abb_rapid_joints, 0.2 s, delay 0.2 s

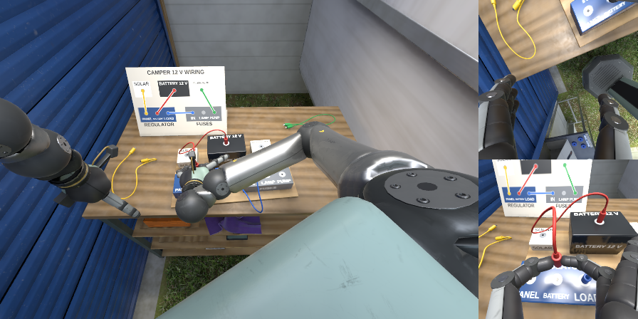R joints 55 33 -92 122 -14 -108 -154, 528 -116 136, 81 -32 -50, -35 -93 2, 9, tips 0 -15 128, 23 104 128, 0 11 131, -23 104 128. L joints 128 26 -128 123 -56 9 -146, 481 131 220, 17 0 -99, -83 -54 -15, 126, tips 0 76 145, 23 -74 147, 0 -74 147, -23 -74 147. Torso joints 802. Base. Head -31 52. Camera 120 -38 681, 52 -31 -79, -51 -86 0
T_ROB_R: MoveAbsJ [54.6,32.7,-91.7,121.7,-14.1,-108.1,-153.9], vmax, fine, tool0;
T_ROB_R: g_MoveTo 8.5;
T_ROB_R: Set_thumb [0.0,-15.4,128.5];
T_ROB_R: Set_index [23.0,103.5,128.3];
T_ROB_R: Set_middle [0.0,10.9,130.8];
T_ROB_R: Set_ring [-23.0,103.7,127.6];
T_ROB_L: MoveAbsJ [128.5,25.6,-128.1,122.7,-56.3,9.0,-146.4], vmax, fine, tool0;
T_ROB_L: g_MoveTo 126.1;
T_ROB_L: Set_thumb [0.0,75.7,144.9];
T_ROB_L: Set_index [23.0,-74.0,146.6];
T_ROB_L: Set_middle [0.0,-74.0,146.6];
T_ROB_L: Set_ring [-23.0,-74.0,146.6];
Set_torso [802.4];
Set_base [0.0,0.0,0.0];
Set_head [-30.8,52.4];

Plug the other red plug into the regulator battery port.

T_ROB_R: MoveAbsJ [53.6,30.6,-92.2,118.4,-13.2,-108.4,-151.1], vmax, fine, tool0;
T_ROB_R: g_MoveTo 0.0;
T_ROB_R: Set_thumb [0.0,-1.6,119.9];
T_ROB_R: Set_index [23.0,105.5,126.2];
T_ROB_R: Set_middle [0.0,-11.8,115.0];
T_ROB_R: Set_ring [-23.0,102.9,128.6];
Set_base [0.0,-0.1,0.0];
Set_head [-31.0,52.3];
